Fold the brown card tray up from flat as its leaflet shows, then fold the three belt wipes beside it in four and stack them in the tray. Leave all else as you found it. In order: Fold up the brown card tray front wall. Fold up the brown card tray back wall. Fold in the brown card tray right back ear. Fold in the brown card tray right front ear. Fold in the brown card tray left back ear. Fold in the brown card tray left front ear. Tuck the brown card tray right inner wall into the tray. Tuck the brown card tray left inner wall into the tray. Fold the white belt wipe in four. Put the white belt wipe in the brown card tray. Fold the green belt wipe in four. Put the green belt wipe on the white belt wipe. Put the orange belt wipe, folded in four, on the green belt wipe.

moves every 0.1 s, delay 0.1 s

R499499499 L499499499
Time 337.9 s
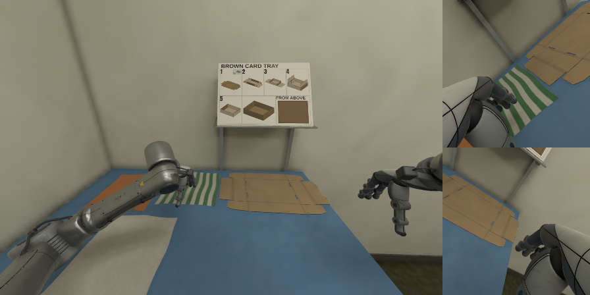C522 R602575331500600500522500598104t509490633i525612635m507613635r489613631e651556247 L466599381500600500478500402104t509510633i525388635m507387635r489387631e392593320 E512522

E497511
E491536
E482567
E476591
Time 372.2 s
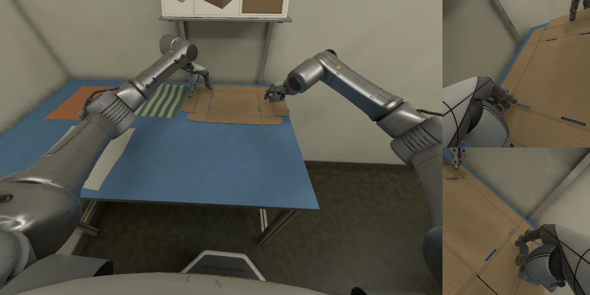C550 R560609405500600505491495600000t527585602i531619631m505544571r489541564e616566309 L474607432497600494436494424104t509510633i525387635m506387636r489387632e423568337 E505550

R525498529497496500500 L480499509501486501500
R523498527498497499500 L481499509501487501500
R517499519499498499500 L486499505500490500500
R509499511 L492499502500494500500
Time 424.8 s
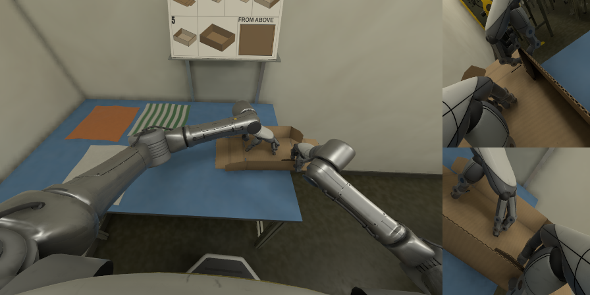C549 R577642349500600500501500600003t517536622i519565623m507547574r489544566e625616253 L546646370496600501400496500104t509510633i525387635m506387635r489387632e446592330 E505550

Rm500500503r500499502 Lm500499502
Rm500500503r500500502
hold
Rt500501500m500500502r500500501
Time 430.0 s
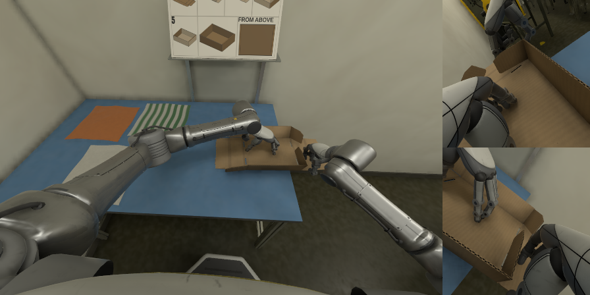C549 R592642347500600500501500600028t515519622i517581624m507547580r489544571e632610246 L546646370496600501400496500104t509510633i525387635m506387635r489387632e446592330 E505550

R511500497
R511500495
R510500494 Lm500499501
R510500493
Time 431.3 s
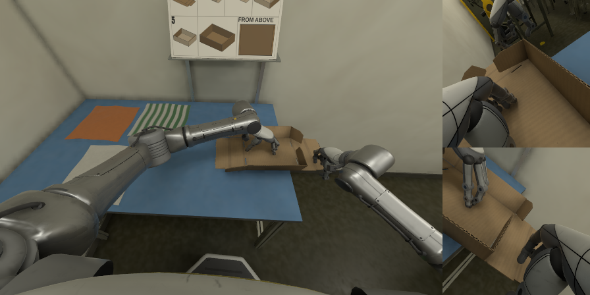C549 R600642343500600500501500600029t514519622i517581624m507547580r489544571e636606238 L546646370496600501400496500104t509510633i525387635m506387636r489387632e446592330 E505550

R501478499t498491508i500506507 L496476499
R501473499t498491509i501506509 L495466499m500501499
R499471502t497487506i500509506 L494463499
R497474507501500500500i500512503 L493465500500499501500
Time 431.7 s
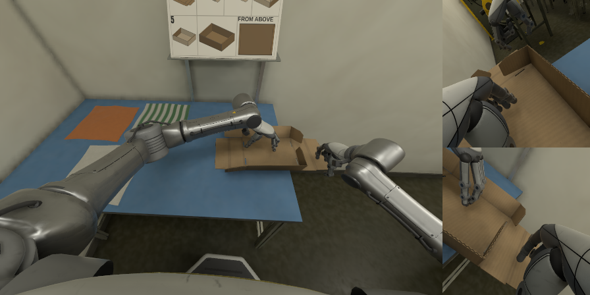C550 R601633343500600500501500600044t512508633i517591634m507547580r489544571e639601240 L544635369494600500400494500104t509510633i525387635m506387636r489387632e443586333 E505550

R493483514502499500500t499491501i500513501 L491475505499494501500
R489491521504498500500t499492500i500512500 L489487508499488501500
R487496523504497501500t498490499i500510499 L487494511499485501500
R487498524504498501500 L486498511499484500500
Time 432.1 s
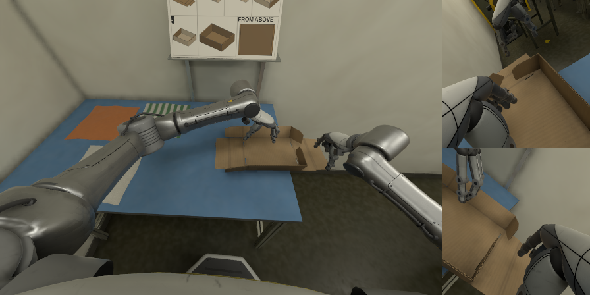C550 R598627350500600504499496600066t510496634i516609635m507547580r489544571e637602248 L540627372492600499401492488104t509510633i525387635m506387635r489387632e440584334 E505550

R487498523505498500500 L486500511499483500500
R487498523505498500500 L486500511500483501500
R487498523505498500500 L486499511500484501500
R487499523505498500500 L486500512500484501500
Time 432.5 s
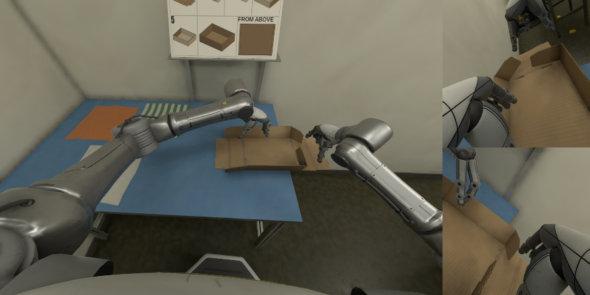C550 R593626361499600510496490599073t509490633i516611635m507547580r489544571e633605257 L535626377492600496407491464104t509510633i525387635m506387635r489387632e436586333 E505550

R488498524505498500500 L486500512500484501500
R487498524504498500500 L486500512500483501500
R487498523504498500500 L486499511500483501500
R487498523505498501500 L486499511500484501500e497499500
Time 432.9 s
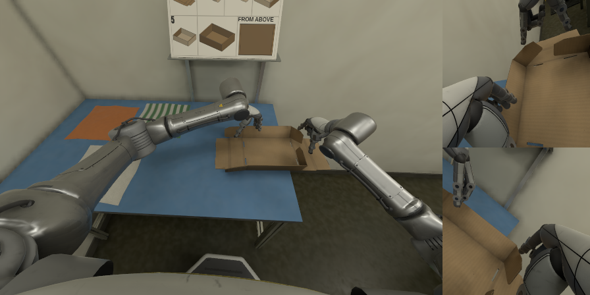C550 R588626372499599515493485599073t509490633i516611635m507547580r489544571e628607265 L529627383493599493419490442104t509510633i525387635m506387635r489387632e434587332 E505550

R488498523505498501500 L486499512500484501500
R487498523505498500500 L486500512500484501500
R487498524505498500500 L486500511499484501500
R487500523505498500500 L486499512499484501500
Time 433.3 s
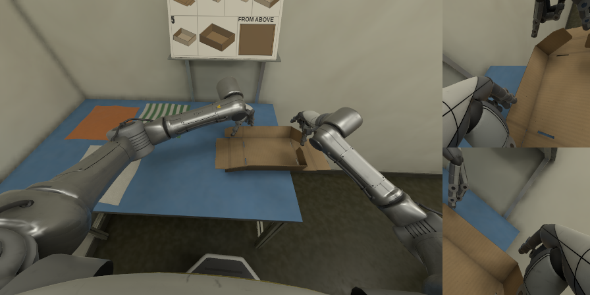C550 R582625383497598522490478597073t509490633i516611635m507547580r489544571e622608272 L523627388493599490436488424104t509510633i525387635m506387635r489387632e433588332 E505550

R485501521505498500500 L485499512500483501500
R481503517504499500500 L485500511500483501500
R477506512 L486500511500484501500
R476509507 L487500511500485501500
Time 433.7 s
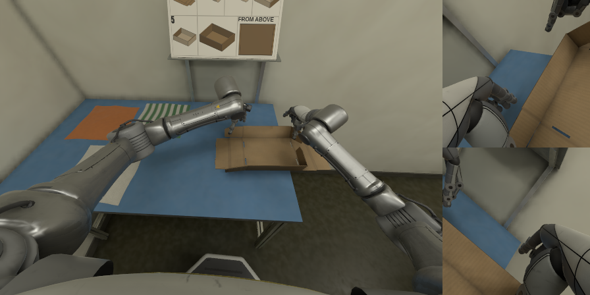C550 R576627392497596527488473596073t509490633i516611635m507547580r489544571e616611278 L517627393495599487457486411104t509510633i525387635m506387635r489387632e434588331 E505550

R480508504 L489499509500487501500
R486505501 L492499505500491501500
R493502500 L496499502
hold
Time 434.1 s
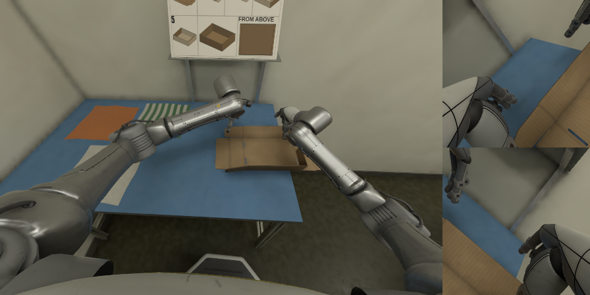C550 R568630394497596527488473596073t509490633i516611635m507547580r489544571e611613280 L514627397496599486473486405104t509510633i525387635m506387635r489387632e435589331 E505550

hold
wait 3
R499498498
hold
hold
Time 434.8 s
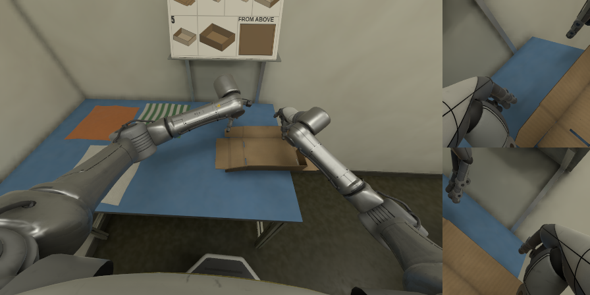C550 R568630394497596527488473595073t509490633i516611635m507547580r489544571e611613280 L514627397496599486473486405104t509510633i525387635m506387635r489387632e435589331 E505550

hold
Li499500500m500501500
Li497500500m499516499r500508501
Li494500500m499543486r499541494
Li493500500m500558461r499562471
Lm501544450r500554445
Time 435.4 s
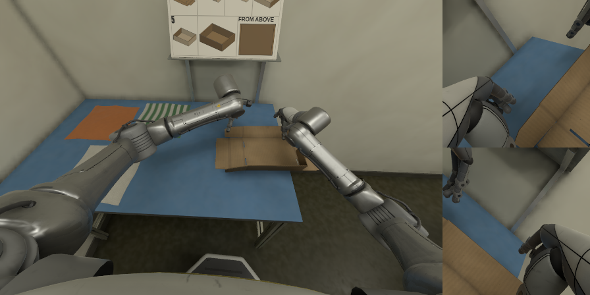C550 R568630394497596527488473595073t509490633i516611635m507547580r489544571e611613280 L514627397496599486473486405090t509510633i520388635m505422627r488417629e435589331 E505550

Lm501519463r500526453
Lm501504484r501505473
Lm500501495r502501493
Lr500500495
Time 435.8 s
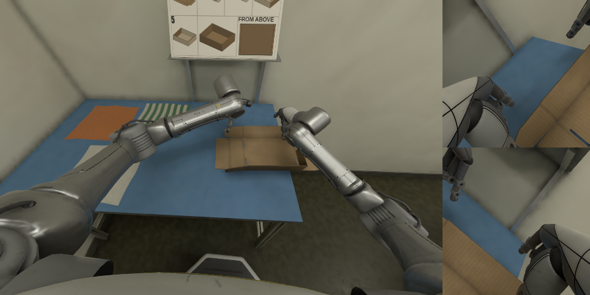C550 R568630394497596527488473595073t509490633i516611635m507547580r489544571e611613280 L514627397496599486473486405073t509510633i517389635m506453582r489457575e435589331 E505550

R499500499 Lt501495501i499504501m500500499r500500497
R499502499 L499501499t501491501i499507501
R499505498 L499503499t502489500i500509500
R499508498 L499504500t502490500i500506499
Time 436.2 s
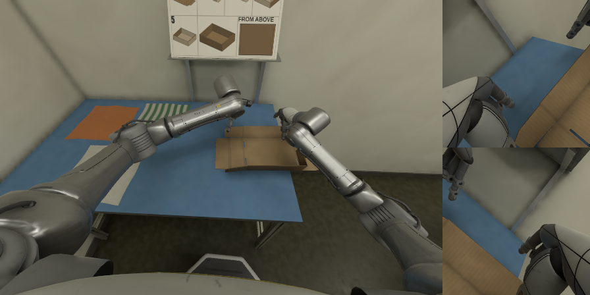C550 R568631394497596527488473595073t509490633i516611635m507547580r489544571e611614279 L514628397496599486473486405062t510503634i516397637m506453580r489457571e435589331 E505550

R500509498e500501499 L499504500t502491498i500504498
R500509498 L499504500t502490495i500505499
R499510498 L499504500t502490492i500508496
R499510498 L499504500t503490491i500510493
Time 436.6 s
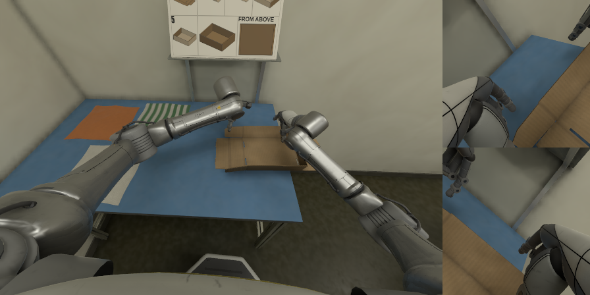C550 R568635393497596527488473595073t509490633i516611635m507547580r489544571e611615278 L514630398496599486473486405044t512489631i516405635m506453580r489457571e435590331 E505550

R499510498 L499505500t501496495i500509490
R499509498 L499505500t501497497i500504495
R499509498 L499505499t500499498i500504495
R499509498 L499505499i500503498
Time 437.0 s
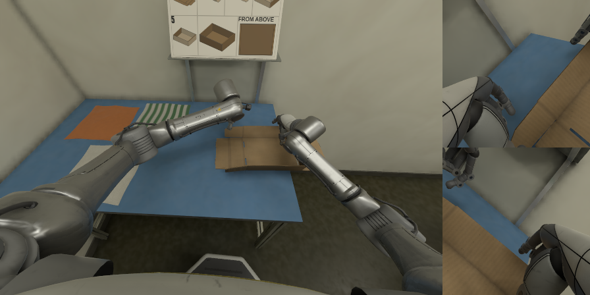C550 R568640393497596527488473595073t509490633i516611635m507547580r489544571e610617276 L514632398496599486473486405032t514482623i516415626m506453580r489457571e435591330 E505550

R499508498 L499505500t500499499
R499506498 L499504500t500497502i501505499m500500499r500500499
R499503499 L499504500t500501501i500500499m501500500r500499500
L499505500t500499500i500501499m501500500
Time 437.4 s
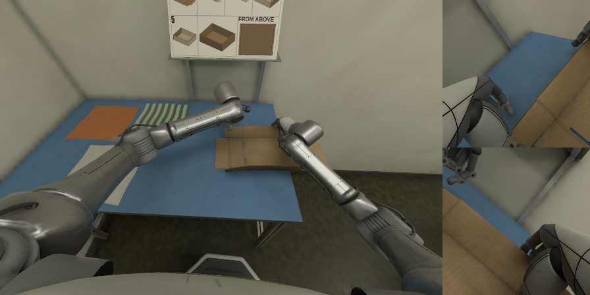C550 R568643393497596527488473595073t509490633i516611635m507547580r489544571e609618276 L514635398496599486473486405027t515480623i517421623m507453580r489457571e436592330 E505550

L499505500t500500499i499498501m500500501
L500505500i500499501
L500505500r500501500
L499505500
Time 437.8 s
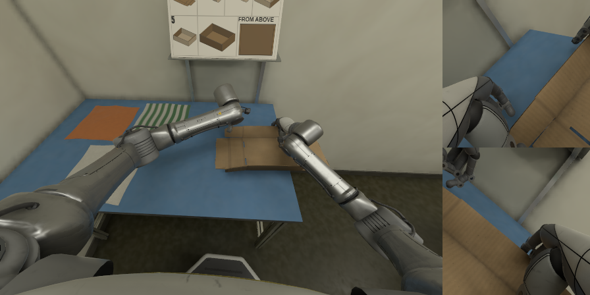C550 R568643393497596526488473596073t509490633i516611635m507547580r489544571e609618276 L514637399496599486473486405029t515480622i517419624m507453581r489456571e437593329 E505550

L499504500
L500502500
L500501500
hold
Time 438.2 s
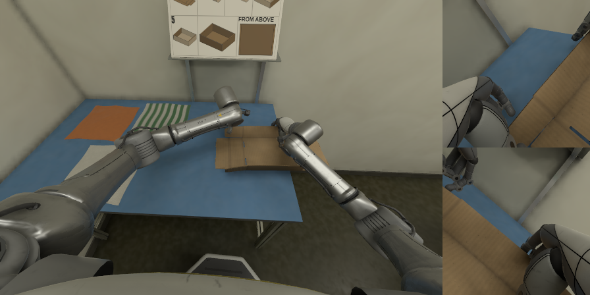C550 R568643393497596526488473596073t509490633i516611635m507547580r489544571e609618276 L514639399496599486473486405029t515480622i517419624m507453581r489457571e437593329 E505550

L499499499
hold
hold
Ri509503500
Ri509500501
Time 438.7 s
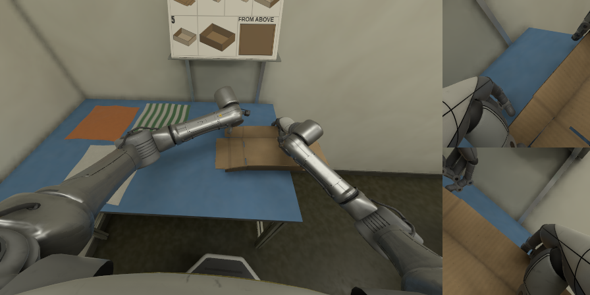C550 R568643393497596526488473596073t509490633i519612635m507547580r489544571e609618276 L514639399496599486473486405029t515480622i517419624m507453581r489457571e437593329 E505550

Ri508500500
Ri503499500
Ri501496501
Ri500493501
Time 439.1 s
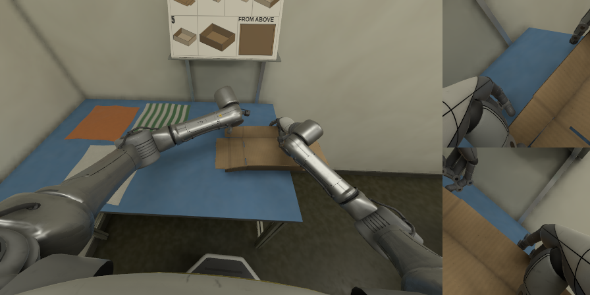C550 R568643393497596526488473596072t509490633i526610635m507547580r489544571e609618276 L514639399496599486473486405029t515480622i517419624m507453581r489457571e437593329 E505550

hold
Ri499495501
Ri499494500
hold
hold
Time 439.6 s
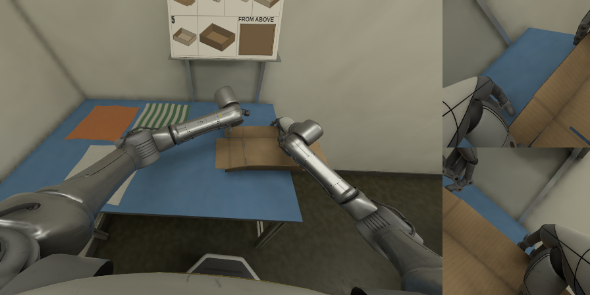C550 R568643393497596526488473596067t509490633i525600636m507547580r489544571e609618276 L514639399496599486473486405029t515480622i517419624m507453581r489457571e437593329 E505550

Ri500495500
Ri500495500
Ri500483500
Ri502483500
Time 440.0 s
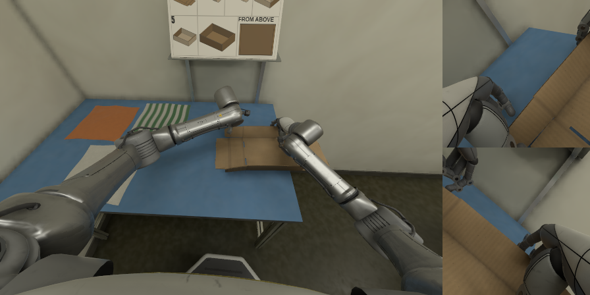C550 R568643393497596526488473596065t509490633i525595636m507547580r489544571e609618276 L514639399496599486473486405029t515480622i517419624m507453581r489457571e437593329 E505550

Ri503483499
R500502498i502483498
Ri500484498
Ri499488498
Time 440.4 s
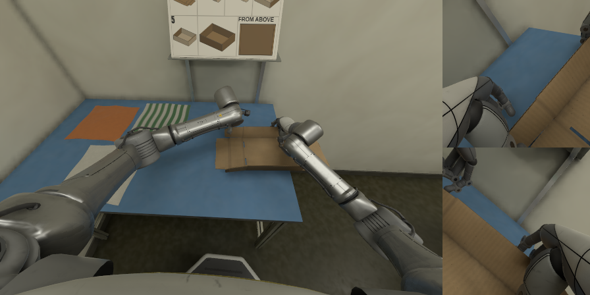C550 R569643393497596528488472595056t509490633i529579636m507546579r489544571e609618276 L514639399496599486473486405029t515480622i517419624m507453581r489457571e437593329 E505550

Ri499492499m500501502
hold
hold
L498501496
L496503493
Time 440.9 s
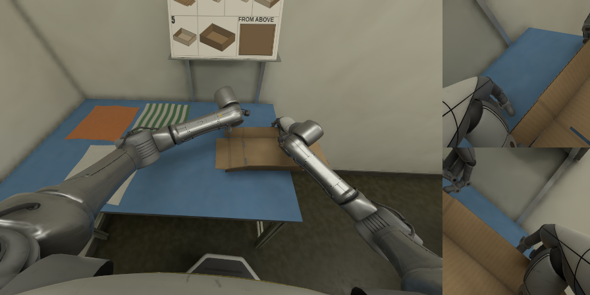C550 R569642393497596528489472595055t509490633i529576635m507546579r489544571e609618276 L514639399496599486473486405029t515480622i517419624m507453581r489457571e437594329 E505550

L493505490
Rm500500502 L493505487e489505496
L494502484e489504496
L496498483e491504497
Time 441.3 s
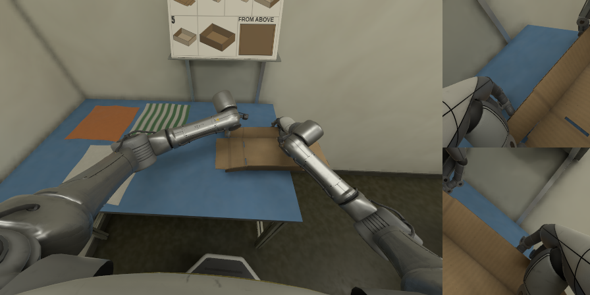C550 R569642393497596528489472595055t509490633i529576635m507546579r489544571e609618276 L511641395496599487473486405029t515480622i517419624m507453581r489457571e432596327 E505550

Ri499494499 L498497483
L500497483
L502497483
Ri500494499 L504498482
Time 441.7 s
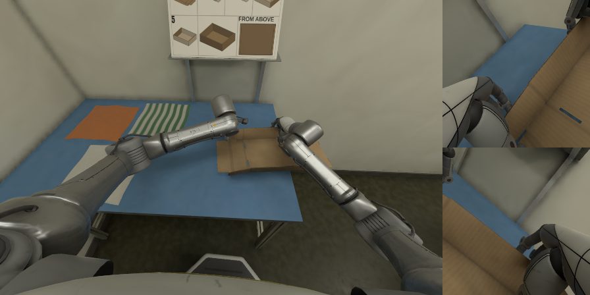C550 R568642393497596528488472595054t509490633i528575635m507546580r489544571e609618276 L511640387496599487473486405029t515480622i517418624m507453581r489457571e429598325 E505550

Ri500493499 L506498483
Ri500493498 L508498484
Rt500499500i499492498 L510498486
L512498487
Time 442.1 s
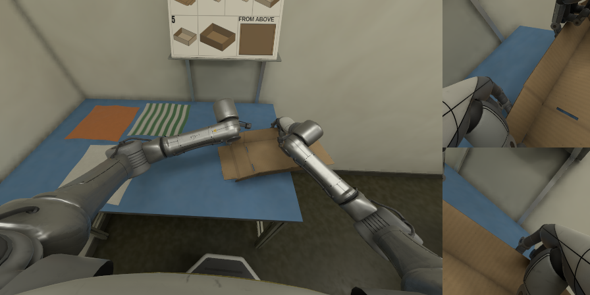C550 R568643393497596528488472595052t509490633i529570634m507546580r489544571e609618276 L514640380496599487473486405029t515480622i517418624m507453581r489457571e430600324 E505550

Rt500498500 L513498489
Rt501499500m500499501 L515497491
Rt501499500 L516497492
L516497494
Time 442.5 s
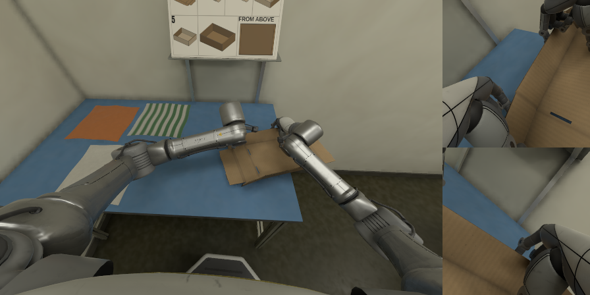C550 R568643393497596527488473595052t508487632i529566633m507545581r489544571e609618276 L520639376496599487473486405029t515480622i517418624m507453581r489457571e435601324 E505550

L516498496
L517498498i500500499
L517498499i500501499e516494504
L516499502
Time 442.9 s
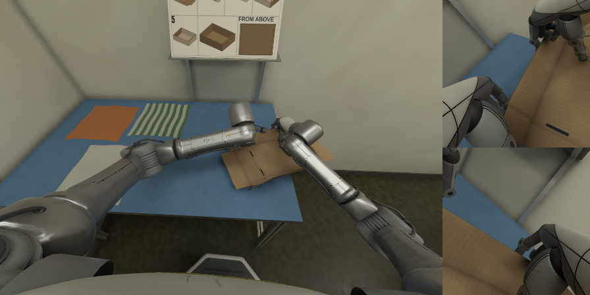C550 R569643393497596527488473595053t508486632i528565633m507545581r489544571e609618276 L527638375496599486473486405029t515480622i516417623m507453581r489457571e441600325 E505550

Rt500502501 L516499504
L515500506
L512500505m500500499
L507500504i500502500
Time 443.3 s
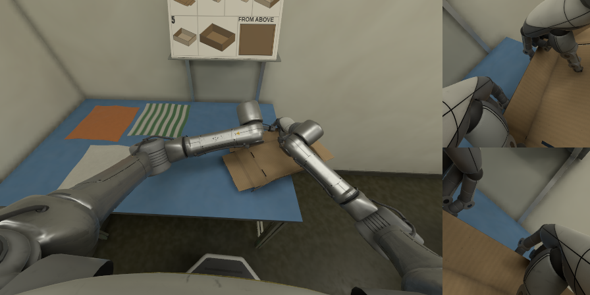C550 R568643393497596527488473595053t508486632i528565633m507545581r489544571e609618276 L534639377496599486473485405029t515480622i516418623m507453581r489457571e448598326 E505550

hold
L500499500
Lm500500501
hold
R499502499 L499499499
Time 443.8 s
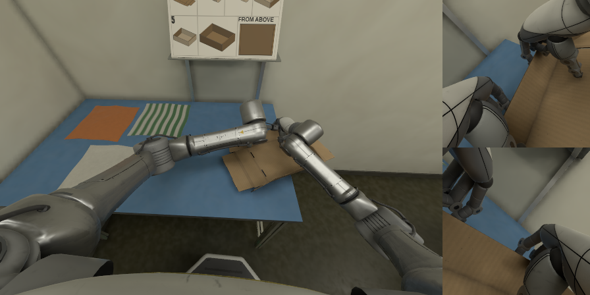C550 R568643393497596527488473596053t508486632i528565633m507545581r489544571e609618276 L535639378496599486473486405029t515480622i516419623m507453580r489457571e449598326 E505550

L495498497
L490498494
L485499492
L482499492
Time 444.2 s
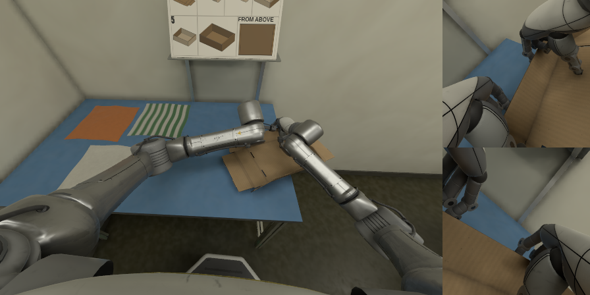C550 R568643393497596527488473596053t508486632i528565633m507545581r489544571e609618276 L532639376496599487473486405029t515480622i516417624m507453581r489457571e445599325 E505550

L479499494
L478500497
L478500501i500503500
L479501504
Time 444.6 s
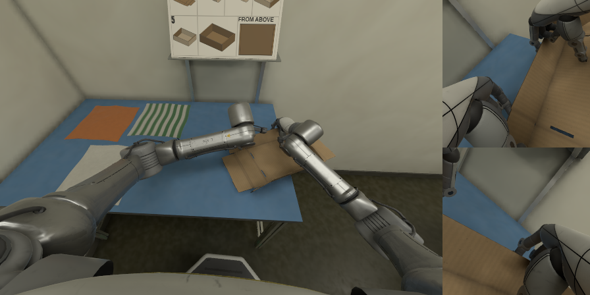C550 R568643393497596527488473596053t508486632i528565633m507545581r489544571e609618276 L523639375496599487473486405028t515480622i517419623m507453581r489457571e436601324 E505550

L480502506i500500499e484498500
L481502508i500498500e486496501
L486501507e491497501
L490500505
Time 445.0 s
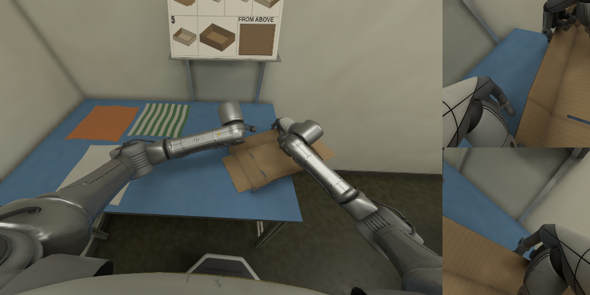C550 R568643393497596527488473596053t508486632i528565633m507545581r489544571e609618276 L516640379496599486473486405029t515481622i517419623m507453581r489457571e430601324 E505550

L495500502
hold
hold
hold
R498498502 L499492500
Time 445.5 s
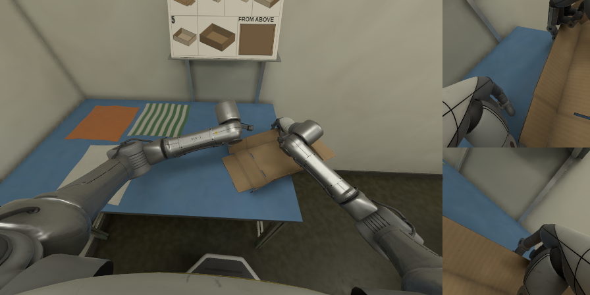C550 R568643393497596527488473596053t508486632i528565633m507545581r489544571e609618276 L514640379496599486473486405029t515481622i517418624m507453581r489457571e430600324 E505550

R497495506 L499485500
R495490509500500500500 L499478499
R494486509498499499500 L499473499
R493485504495497499500 L495474503
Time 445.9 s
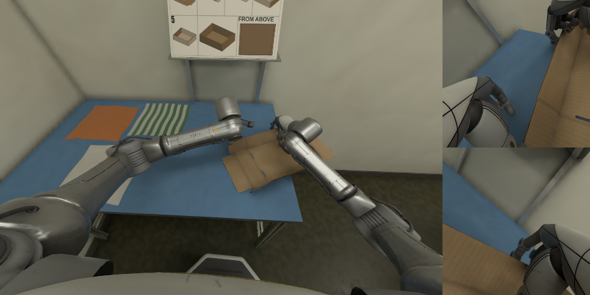C550 R567641395497597526487474596051t508488632i528565633m507545581r489544571e608616280 L514633379496599487473486405029t515481622i517418624m507453581r489457571e429597326 E505550

R494487500492496498500 L491479508
R493489498490495497500 L486487513500501500500
R493489498489495497500 L481495517500502500500
R494488498489495497500 L479498520
